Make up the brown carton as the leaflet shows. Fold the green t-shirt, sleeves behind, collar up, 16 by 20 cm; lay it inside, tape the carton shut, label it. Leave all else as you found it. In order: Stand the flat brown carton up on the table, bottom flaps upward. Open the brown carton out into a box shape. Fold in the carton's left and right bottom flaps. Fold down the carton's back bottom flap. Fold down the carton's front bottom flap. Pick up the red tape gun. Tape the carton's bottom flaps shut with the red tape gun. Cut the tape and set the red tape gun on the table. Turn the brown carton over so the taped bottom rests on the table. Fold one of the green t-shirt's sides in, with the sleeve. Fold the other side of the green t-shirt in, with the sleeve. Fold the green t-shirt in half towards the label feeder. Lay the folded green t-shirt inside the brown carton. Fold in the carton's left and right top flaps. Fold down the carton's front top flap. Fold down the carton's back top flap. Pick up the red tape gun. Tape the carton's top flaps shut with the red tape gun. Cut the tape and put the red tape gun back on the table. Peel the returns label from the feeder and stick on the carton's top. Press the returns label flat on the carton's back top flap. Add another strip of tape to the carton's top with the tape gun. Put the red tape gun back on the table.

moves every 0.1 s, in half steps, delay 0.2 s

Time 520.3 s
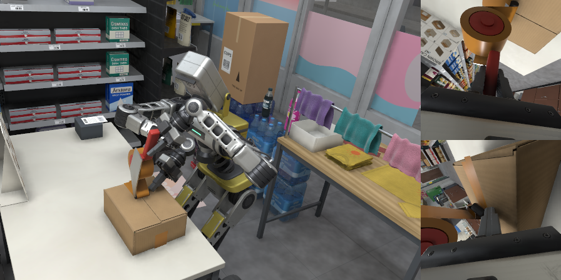C528 R469709545446556438548582532000e433666607 L468658524433573487553534422022e560655506

L526514455502500499500
L526514455502500499500
L528514454502500499500
L526514455500500500500
L525516456500500500500
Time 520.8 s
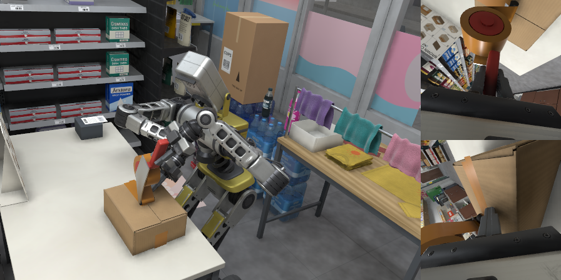C528 R469709545446556438548582532000e433666607 L475659513431572492552541425022e571661506

L524516459502500499500
L525516458501500497500
L525516456499500498500
L525516456499500498500
L525516458499500498500
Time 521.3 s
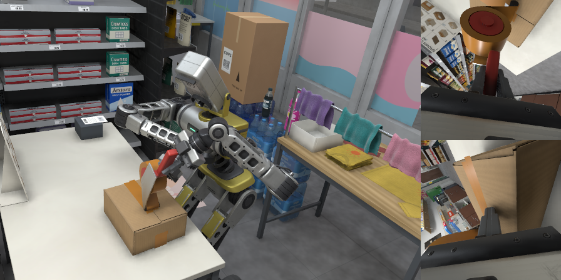C528 R469709545446556438548582532000e433666607 L482660503428569496550548428022e579666508

L525518458499500498500
L525518458501500497500
L522516460501500497500
L513514473
hold
